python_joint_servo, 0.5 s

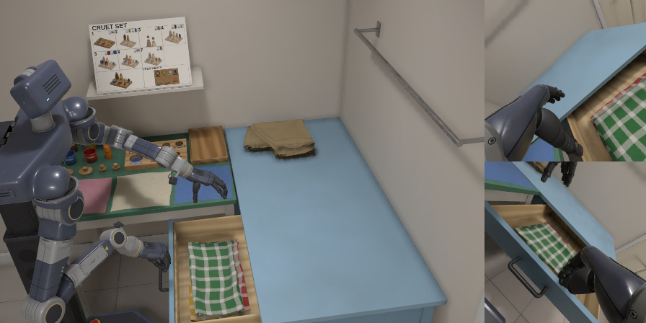R joints -62 -31 10 120 -26 -56 48, 302 -69 823, 11 3 -99, 96 26 11, 0, tips 15 43 124, 21 51 126, 4 49 125, -13 50 122, -28 53 109. L joints 65 52 -101 108 18 -57 47, 504 168 910, 18 -3 -98, -97 15 -18, 96, tips 15 12 123, 21 -106 124, 4 -106 125, -13 -107 122, -28 -104 102. Torso joints 628. Base. Camera 481 -1352 2117, 8 82 -57, 99 -13 -4
right.servo_j([-1.078, -0.547, 0.173, 2.090, -0.445, -0.980, 0.836])
right.gripper.move(0.000)
right.move_thumb(0.015, 0.043, 0.124)
right.move_index(0.021, 0.051, 0.126)
right.move_middle(0.004, 0.049, 0.125)
right.move_ring(-0.013, 0.050, 0.122)
right.move_little(-0.028, 0.053, 0.109)
left.servo_j([1.128, 0.902, -1.765, 1.891, 0.314, -0.992, 0.817])
left.gripper.move(0.096)
left.move_thumb(0.015, 0.012, 0.123)
left.move_index(0.021, -0.106, 0.124)
left.move_middle(0.004, -0.106, 0.125)
left.move_ring(-0.013, -0.107, 0.122)
left.move_little(-0.028, -0.104, 0.102)
torso.move(0.628)
base.move(0.000, 0.000, 0.000)

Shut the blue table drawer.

right.servo_j([-1.052, -0.538, -0.157, 1.896, -0.825, -0.992, 1.250])
right.move_thumb(0.014, 0.043, 0.123)
right.move_index(0.021, 0.049, 0.125)
right.move_middle(0.004, 0.050, 0.125)
right.move_little(-0.028, 0.054, 0.109)
left.servo_j([1.191, 0.927, -1.780, 1.947, 0.339, -0.985, 0.794])
left.move_little(-0.029, -0.104, 0.102)
